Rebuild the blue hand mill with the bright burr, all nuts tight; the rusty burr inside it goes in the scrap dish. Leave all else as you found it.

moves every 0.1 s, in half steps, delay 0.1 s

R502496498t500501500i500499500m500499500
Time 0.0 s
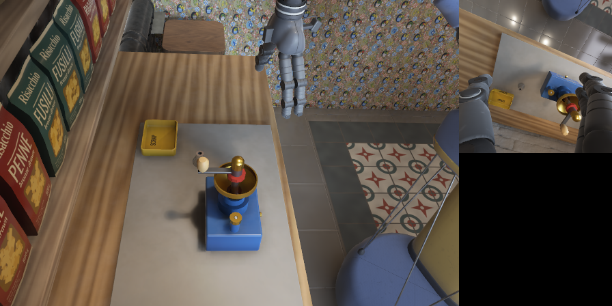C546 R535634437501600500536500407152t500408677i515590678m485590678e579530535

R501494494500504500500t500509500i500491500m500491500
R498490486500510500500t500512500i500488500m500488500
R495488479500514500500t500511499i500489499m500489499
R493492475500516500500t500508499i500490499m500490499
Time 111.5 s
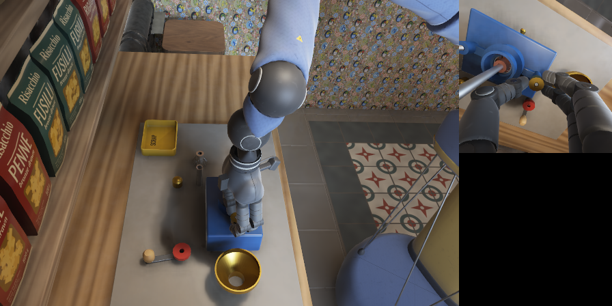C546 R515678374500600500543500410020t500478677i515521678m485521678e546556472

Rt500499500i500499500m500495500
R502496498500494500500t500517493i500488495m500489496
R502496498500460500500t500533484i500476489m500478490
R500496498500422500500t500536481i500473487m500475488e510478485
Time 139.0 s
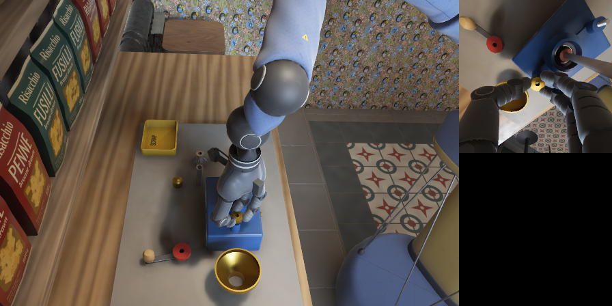C546 R515676373500600500569500572013t500482674i515518676m485518677e550549469

Rt500526488i500480492m500475489
Rt500524490i500481493m500477490
R502494498t500522490i500483493m500480491
R502478498t500517493i500487495m500484494
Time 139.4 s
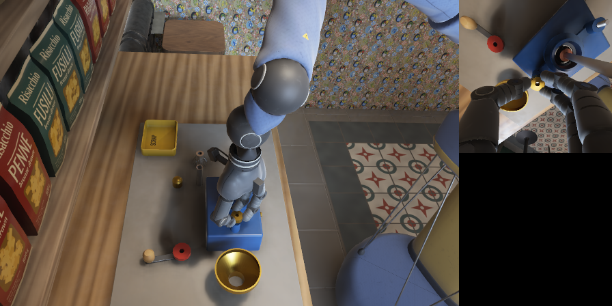C546 R515676373500600500569500572014t500481674i515518676m485518677e550549469

R508460499t500514495i500490496m500487495
R528456501500496502500t500513495m500488495
R554470503500490500500t500511496i500492497
R580496504500484500500t500510496i500493498m500489496e506488513
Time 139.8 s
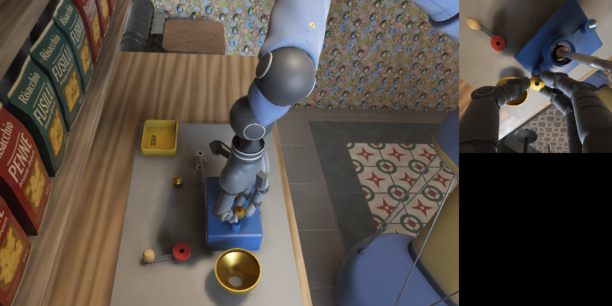C546 R518669373500600500568500574015t500480675i515518677m485518677e552545472

R595524502500480500500t500512496m500488496e501498508
R591556501500478500500t500510496i500494498m500490496
R574578501500478498500
R552598502500478498500t500509497i500494498m500491497
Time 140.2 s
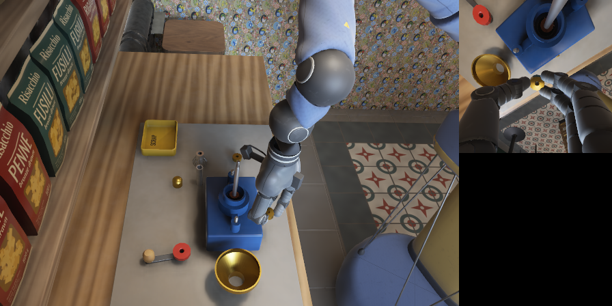C546 R536676374499600500556501583016t500480675i515519677m485518677e551547472

R534602500500478498500e472556478
R520594500500482500500t500511496i500492497m500489496e477552477
R510578499500488500500e480548481
R506552501
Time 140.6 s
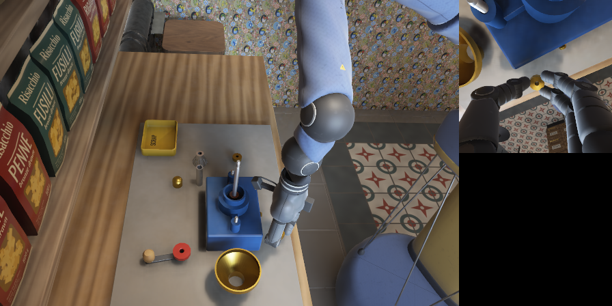C546 R542697374500600500544500590016t500479675i515518677m485518677e546557467

R502528498
R502510498
Rt500507498i500496499m500494498
Rt500508497i500495498m500492497
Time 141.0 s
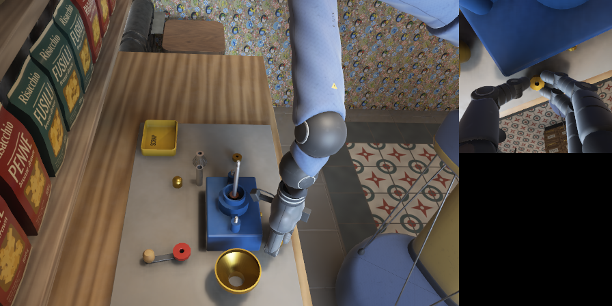C546 R542703374500600500543500590016t500480675i515518677m485518677e545559467

Rt500510497i500494498m500491497
R502498498t500511496i500492497m500489496
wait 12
R502500500t500506498i500496499m500494498
R502502500t500501500i500499500m500499500
Rt500499500i500501500m500501500
R502498500t500497500i500503500m500503500
R502476500t500496500i500504500m500504500
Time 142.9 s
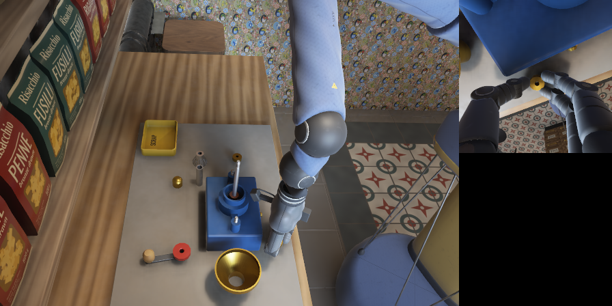C546 R542703374500600500543500590017t500479675i515519677m485518677e545560467

R502448500t500492500i500508500m500510500
R502422498t500483501i500516501m500518501
R504410499t500477501i500523501m500523501e522450517
R502410500500506498500t500478501i500523501m500523501e522454521
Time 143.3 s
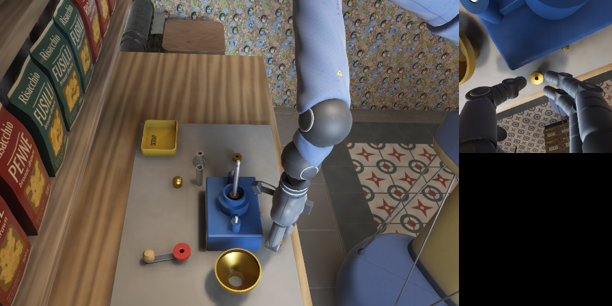C546 R542694374500600500543500590037t500469676i515528677m485529678e547554469

R498416502499516496500m500515500e516466530
R487424506495528491500e511482546
R476432515493538489500
R465440522490546487500
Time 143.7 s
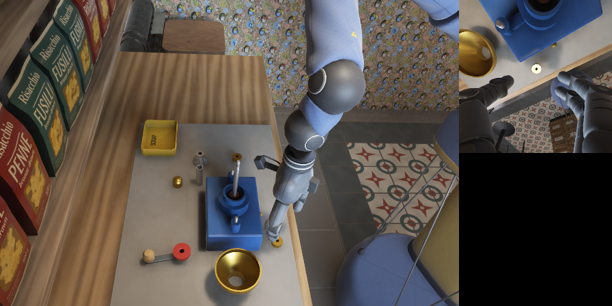C546 R541676375503600498553500585080t500448677i515550678m485550678e551546476

R458448527488550486500
R452460532488552486500
R447466536485554488500e499532589
R445478538485554490500
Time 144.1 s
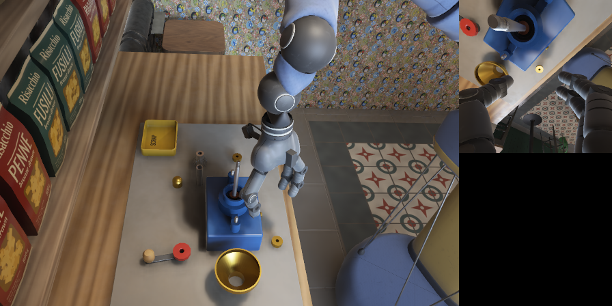C546 R531665381510598486582500557081t500448677i515551678m485551678e551551498

R443488537485552494500
R445506538484548496500
R449522534484546496500
R465542526486540498500
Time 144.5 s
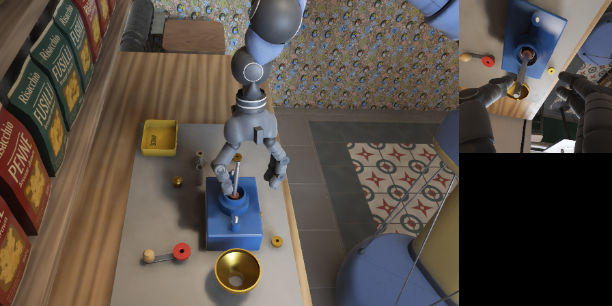C546 R518665389507596472597500524081t500448677i515551678m485551678e551561515

R480558514488530499500e496558548
R496564503492516501500e493548523
R502564500498506502500
R504548499
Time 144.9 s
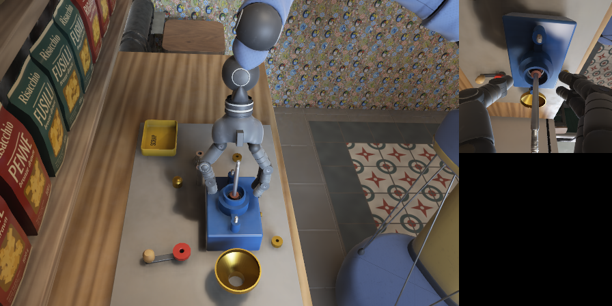C546 R514675392503593464600499506081t500447677i515551678m485551678e551569521

R502532498
R502514500
R504504500
hold
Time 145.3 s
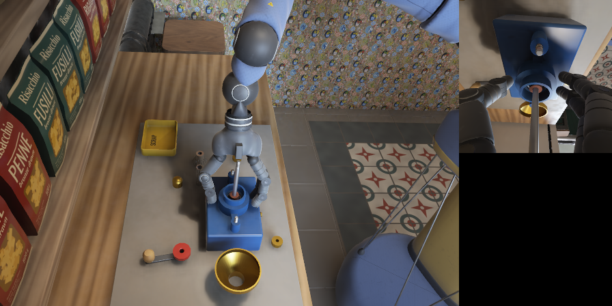C546 R514683392502593464600500505081t500448677i515551678m485551678e549573521

hold
Rt500504500i500496500m500496500
R502498496t500512500i500488500m500488500
Rt500506500i500496500m500496500
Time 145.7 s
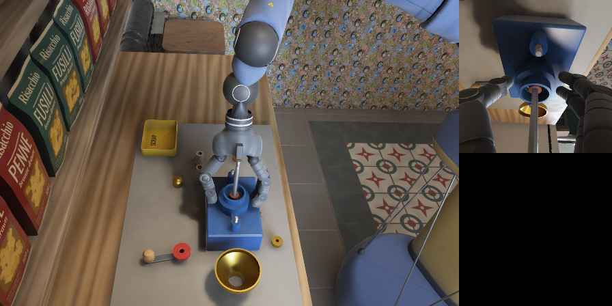C546 R514683392502593464600500505080t500448677i515550678m485551678e549573521

Rt500500499i500498500m500498500
Rt500505499i500496499m500496499
Rt500515497i500489498m500488498
Rt500524495i500483497m500482497
Rt500525495i500481497m500482497
Rt500526495i500481497m500481497
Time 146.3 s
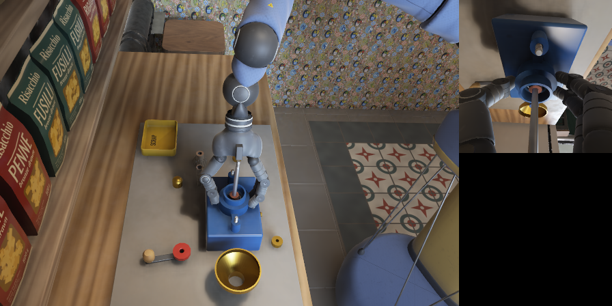C546 R514684391502593464600500506065t500455676i515543678m485543678e549573520

R504492499
R504472499
R504448499
R504426499e512468503
R504418499e514462504
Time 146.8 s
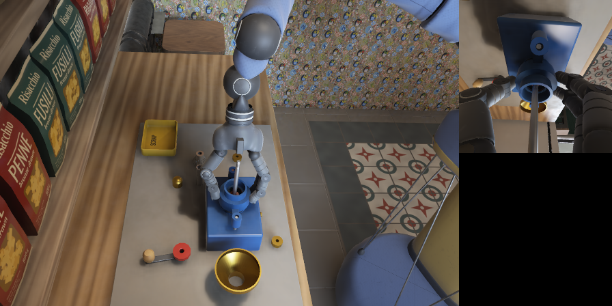C546 R514675391502593464600500506065t500455676i515543678m485542678e551569521

R502414498e516462504
R502416500e516466504
R502416498e514466502
R502416498e514466500
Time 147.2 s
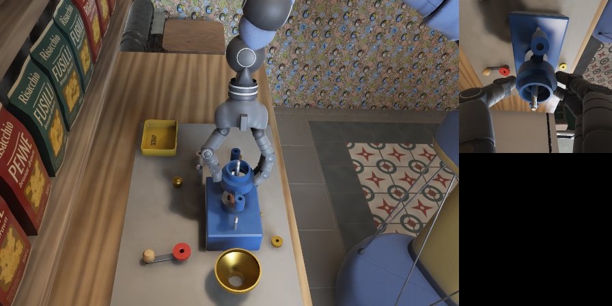C546 R514660392501593464600500505065t500456676i515544678m485543678e553563522

R502418498e514466500
R502420500e514468498
R494422497500496500500e513468494
R482434500500492500500e508474487
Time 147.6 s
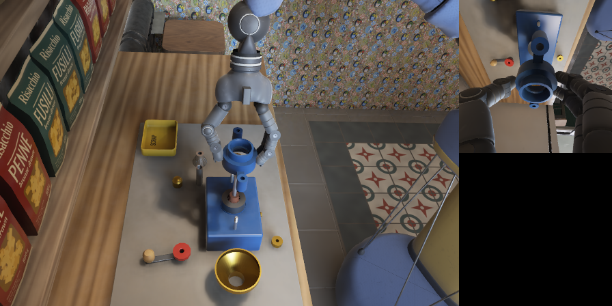C546 R514642392502593464600500506065t500456676i515544678m485543678e558553522

R454466500500486500500e495486473
R427502501500482500500e483502460
R413540499500476500500e472516448
R413562501500472500500
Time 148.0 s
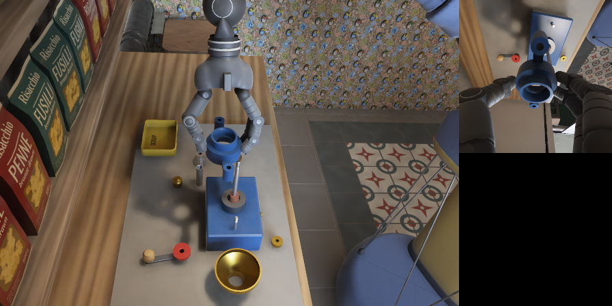C546 R503640392506593464599500517065t500456676i515544678m485543678e557551517

R423576501500470502500
R433584502500470502500
R443590501502470502500
R450596500502470502500
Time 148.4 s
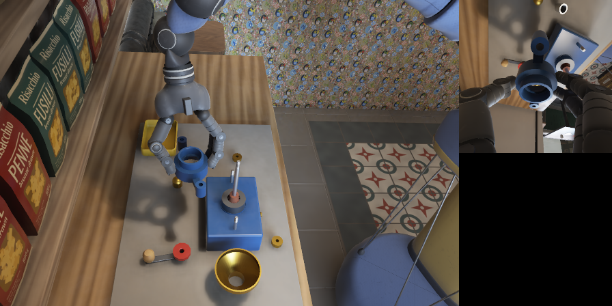C546 R487657392515593467592499538065t500456676i515544678m485543678e550557505

R458602499500470504500e468546430
R466604500500470504500e468560436
R476606499500472502500e468574446
R484606498500474502500
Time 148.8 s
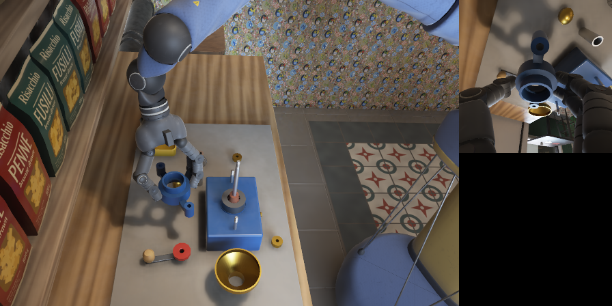C546 R478679392521593471581499558065t500456676i515544678m485543678e544566491

R490596499500480502500
R498576498500486502500e481564472
R502550500e485558488
R502528500
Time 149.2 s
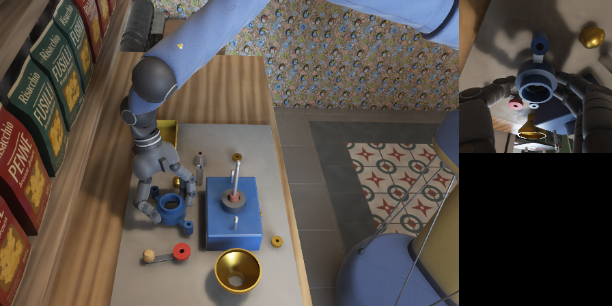C546 R476699392525593474573500568065t500456676i515544678m485543678e539582483

R504508500
hold
hold
hold
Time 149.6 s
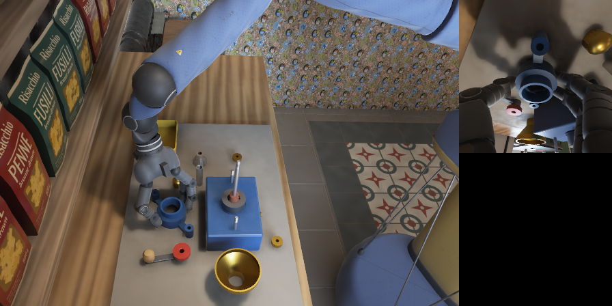C546 R476701392525593474573500568065t500456676i515544678m485543678e538583483

R502498498t500519496i500485497m500485497
Rt500506499i500495499m500495499
Rt500499500i500501500m500501500
R502492500t500498500i500502500m500502500
R502472500t500497500i500503500m500503500
R502446500t500497500i500504500m500504500
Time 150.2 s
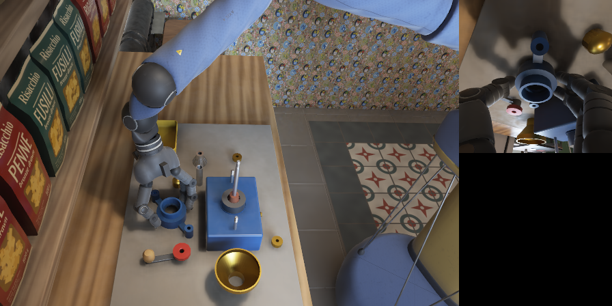C546 R476700392525593474573500568070t500453677i515546678m485545678e538583483

R504420499500502500500t500494500i500506500m500506500
R506406499500506500500t500503500i500496500m500497500
R510394499502516500500t500508500i500494500m500494500
R516390500502522500500t500503500i500497500m500497500
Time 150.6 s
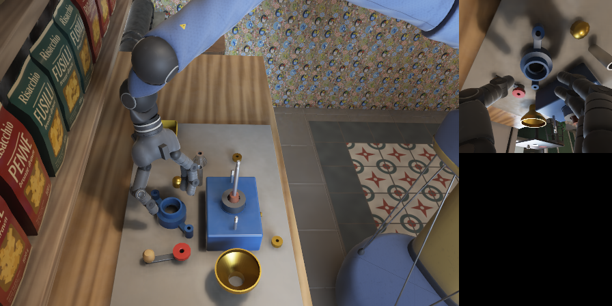C546 R476681392523593472577500564070t500453677i515546678m485545678e541572487

R526390499502526500500t500505500i500496500m500496500
R534392498502530500500t500499500i500499500m500499500
R547396496502532500500t500501500e524460551
R559404497502532500500t500499500
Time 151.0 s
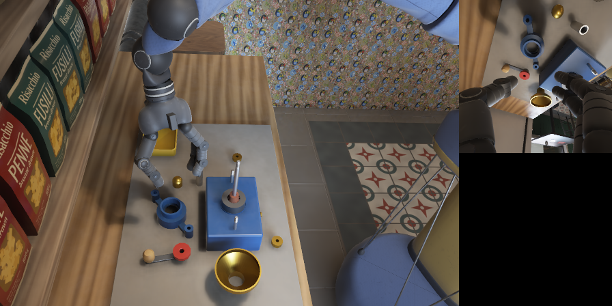C546 R481662392516594470587500549065t500456677i515543678m485543678e545565496

R575414497500530500500
R587430497500530498500
R597458496502530498500
R603490495502530498500e515508556
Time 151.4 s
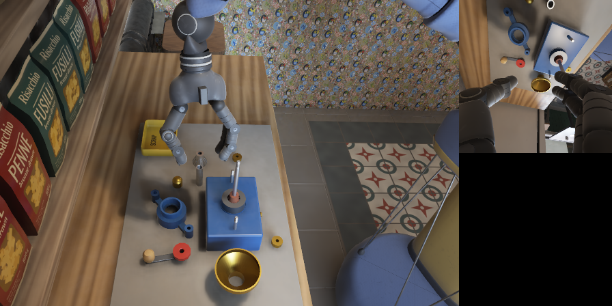C546 R497646392508594467596501527065t500455677i515543678m485543678e550559510

R591534495500528498500e506526547
R571566497500524498500
R541588497500516498500
R516592498500510498500
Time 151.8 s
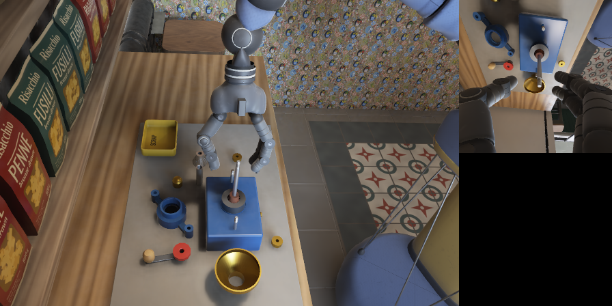C546 R514657391502595468600501507066t500455677i515544678m485543678e551566520

R506592499e484548502
R504588500e486544500
R504578499e488542503
R504570500
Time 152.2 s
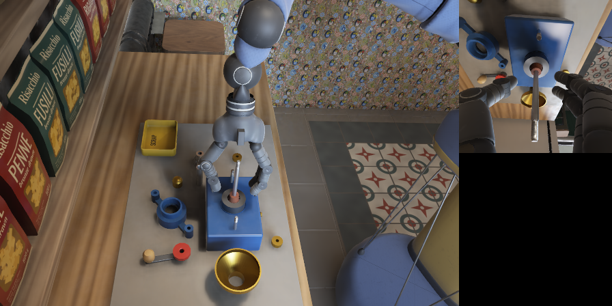C546 R514674392502595468600500506066t500455677i515544678m485543678e549572520

R502548498
R502530498
R502512498
hold
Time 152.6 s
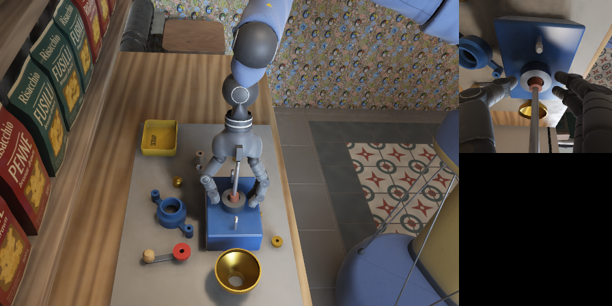C546 R514683391502595468600500506066t500455677i515544678m485543678e547578519

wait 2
R502498500t500508500i500492500m500492500
Rt500502500i500499500m500498500
R502498500t500508499i500493499m500494499
Rt500515497i500487498m500488498
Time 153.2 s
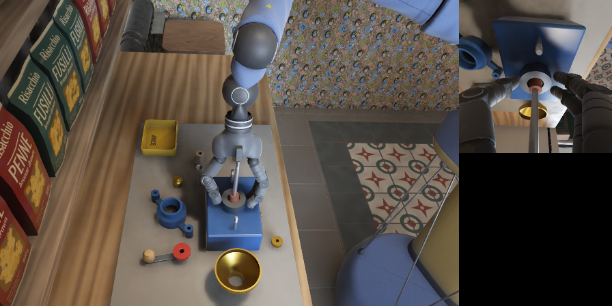C546 R514684392502595468600500506058t500459677i515541678m485539678e547579520

Rt500521495i500483497m500484497
hold
Rt500520495i500485497m500485497
hold
Ri500485497
R502492500
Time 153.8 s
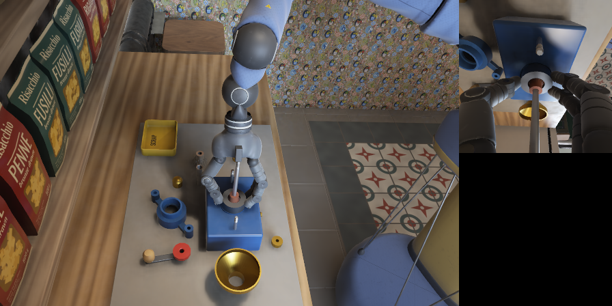C546 R514684392502595468600500506049t500464676i515536677m485535678e547579520

R504472500
R504450499
R502430498e510468503
R502420498e512462501
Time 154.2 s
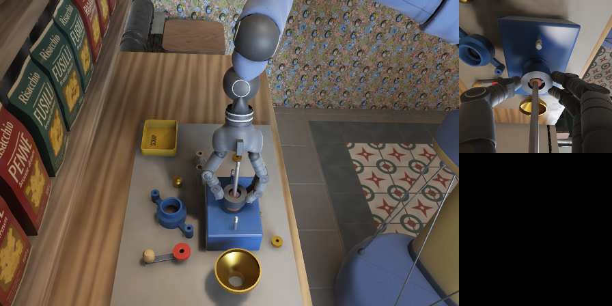C546 R514676392502595467600500506049t500464676i515536677m485535678e548575520

R502414498e512462501
R502418498e512466501
R502420500e512466499
R502420498e512468499
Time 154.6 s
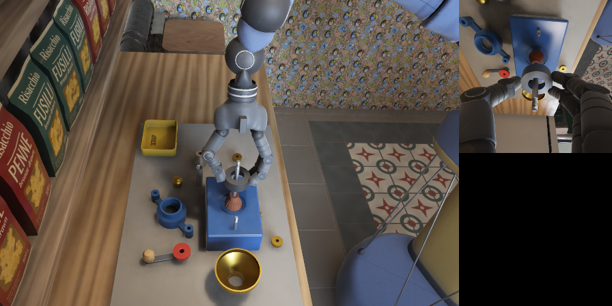C546 R514659392502594467600500506049t500464676i515536677m485535678e551567521

R502418498e511466495
R504420499e512466499
R503428504
R502444514
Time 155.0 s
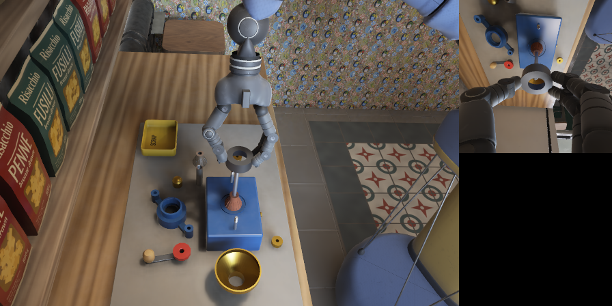C546 R514644392502594467600500506049t500464676i515536677m485535678e554559521

R499474542
R498506568
R497536586e519534571
R497556586e519540571
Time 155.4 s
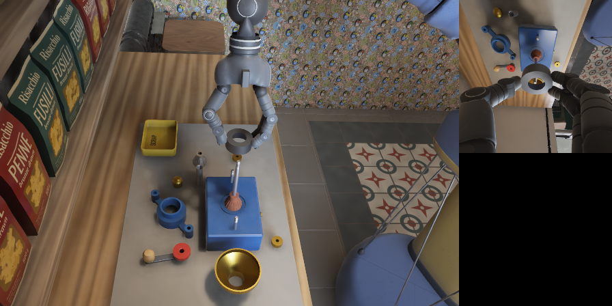C546 R513644405502594467600500506049t500464676i515536677m485535678e558562532

R498572578e516548564
R500580568e513552558
R499588560e512552552
R499590554e511552546
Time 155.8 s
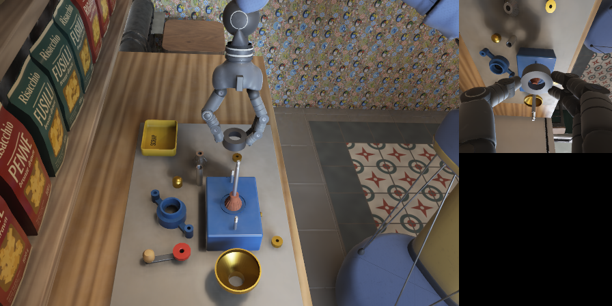C546 R512661420502594467600500506049t500464676i515536677m485535678e561571544

R501598544e506554535
R500600534e501554526
R501604524e496552516
R502602518e495550511
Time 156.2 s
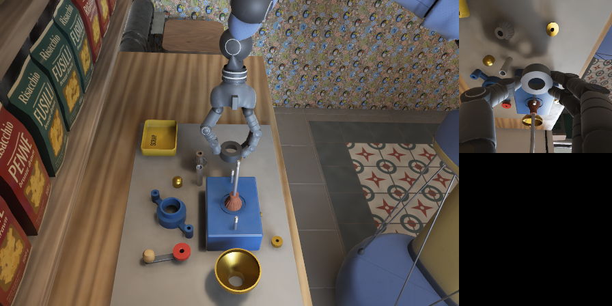C546 R512680427502595467600499506049t500464676i515536677m485535678e562579549

R501590510e492544503
R501574504e492538501
R502548500e494526499
R504526500
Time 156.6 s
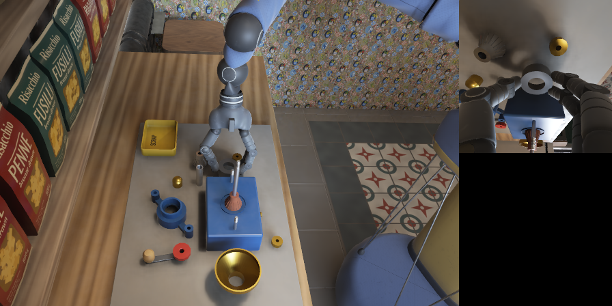C546 R512700429502595468600499506049t500464676i515536678m485535678e560589549

R502506500
hold
hold
hold
R502498498t500510498i500492499m500492499
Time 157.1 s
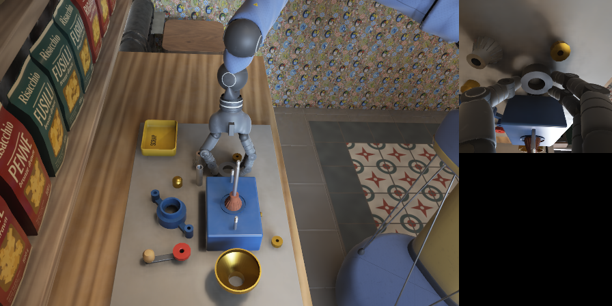C546 R512701429502595467600500506049t500464676i515536677m485535678e559590549

Rt500499500i500499500m500499500
Rt500499500i500501500m500501500
R504492499t500498500i500503500m500503500
R504472499t500497500i500504500m500504500
R502444496t500503499i500498500m500497499
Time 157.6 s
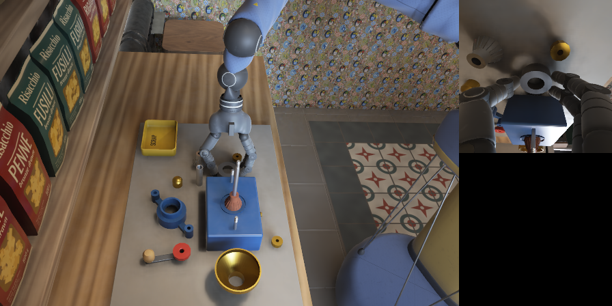C546 R512701429502595468600500506055t500461677i515538678m485537678e559590549

R502418484t500512498i500491499m500490498
R504402466t500519496i500485498m500485497e496456479
R507402446502500500500t500500501i500499501m500499501e487448460
R506404432t500501502i500495501m500499502e482448449
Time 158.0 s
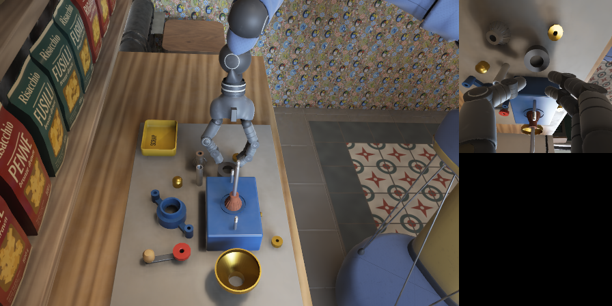C546 R512684425502594467600500506032t500474674i515529677m485527676e560584548

R505412424504500500500t500500502i500498501m500499502
R506416422i500496500
R506422416t500504500i500496500m500495500
R507428414i500496500m500496500
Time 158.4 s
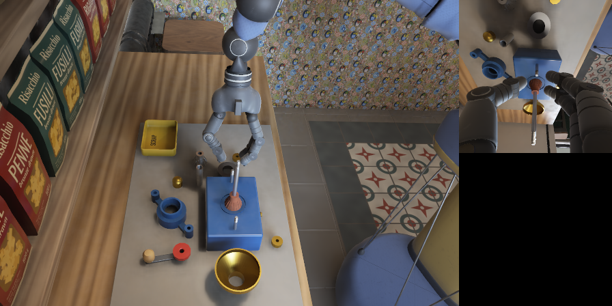C546 R513666410501595469600500505031t500473676i515527678m485527678e556572536

R506440416502500500500t500505499i500496499m500495499e481460427
R507460424t500513496i500491497m500490497
R506496448t500502500i500498500m500497500
R503532474t500496502i500501502m500502501
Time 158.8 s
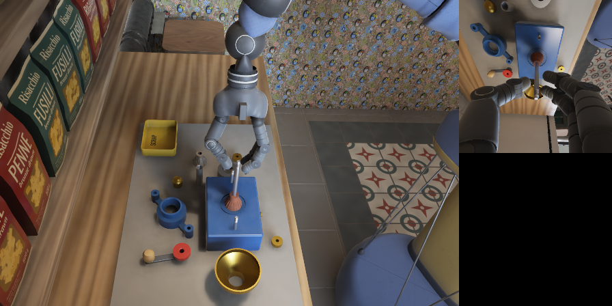C546 R513656393501595470600500505015t500482674i515520676m485519677e552564521

R501564494i500503502
R502580500e486544502
R504582500e486544500
R504570499e488540501
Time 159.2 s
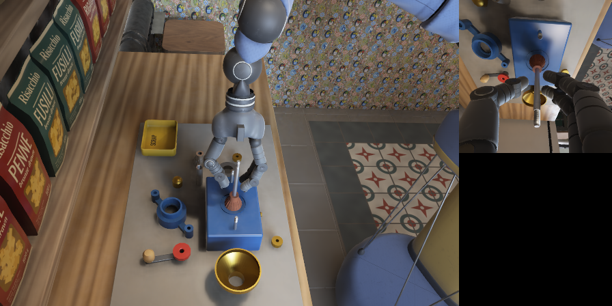C546 R513672392502595470600500505024t500476677i515523678m485522678e548572518

R504552497e490534501
R502532498e494522501
R502514500
hold
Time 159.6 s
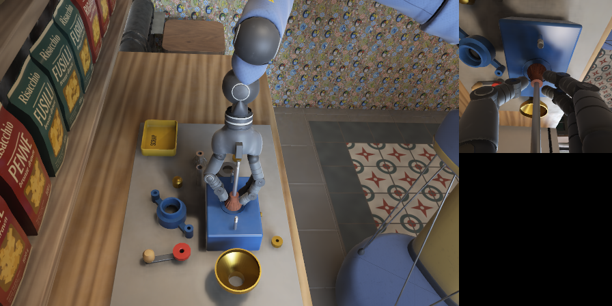C546 R514680391502595470600500505024t500476677i515523678m485522678e547576517

hold
hold
Rt500505500i500496500m500496500
R502496500t500506500i500495500m500495500
Rt500506500i500495500m500495500
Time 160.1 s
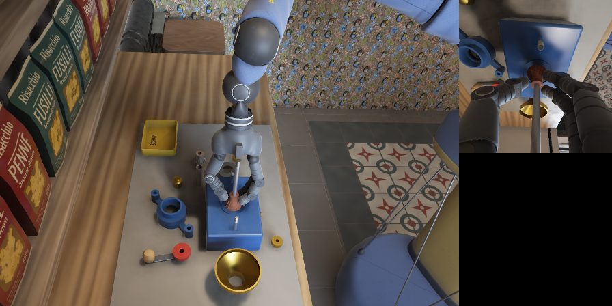C546 R514681392501595470600500505018t500479677i515520678m485520678e547576518

Rt500506500i500495500m500495500
Rt500501500i500499500m500495500
Rt500500499m500495500
Rt500507497i500495498m500497499
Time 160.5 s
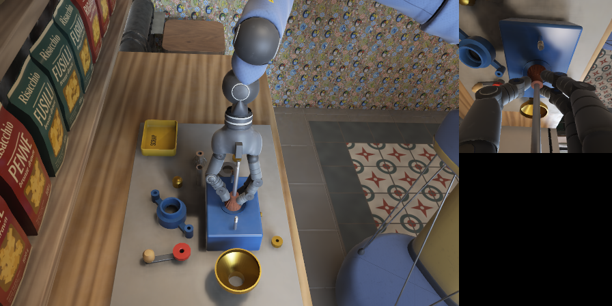C546 R514680392501595470600500505014t500481677i515518679m485516679e547576518

Rt500513495i500492497m500495497
Ri500492497
R502494498t500511496i500491497m500495498
R502474498m500494498
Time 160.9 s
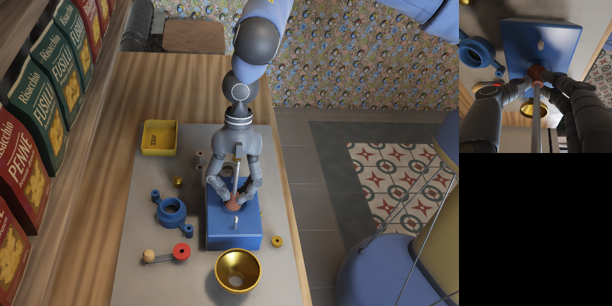C546 R513680392502595470600500505011t500483677i515518678m485516678e547576518

R502450498502500500500
R504426497512500501500t500511496i500490496m500493497
R505418495522500501500t500512495i500488495m500491496e504426436
R505412493530500502500t500514494m500490496
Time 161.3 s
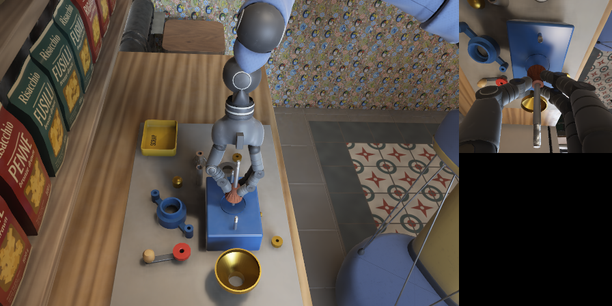C546 R513668392502597477600500505010t500483677i515517678m485515677e548566512

R503414492532500502500i500489496m500491497e514400399
R505414493530500502500e529384395
R505414495526500503500m500492497e542378402
R504414499516500502500e540406434
